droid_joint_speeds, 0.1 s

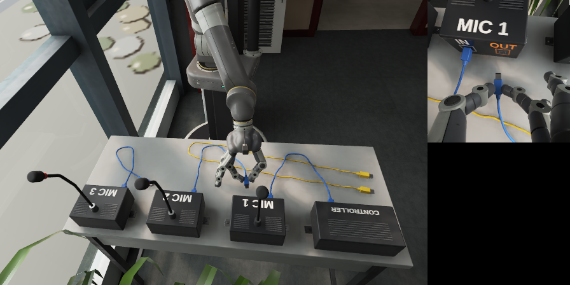R joints -5 26 31 122 119 -22 -8, 559 279 57, 43 16 -89, 27 -96 -5, 10, tips 0 -19 175, 30 94 177, 0 14 176, -30 97 175. Torso joints 654. Base. Camera 1075 400 831, -61 -27 -74, -32 95 -8

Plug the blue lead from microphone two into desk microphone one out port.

[-0.18, 0.08, -0.13, -0.13, 0.08, -0.17, 0.36, 1.00, 0.000, 0.000, 0.000, 0.000, 0.000, 0.000, 0.000, 0.000, 0.000, 0.000, -0.019, 0.008, 0.000, 0.000, 0.000, 0.00]
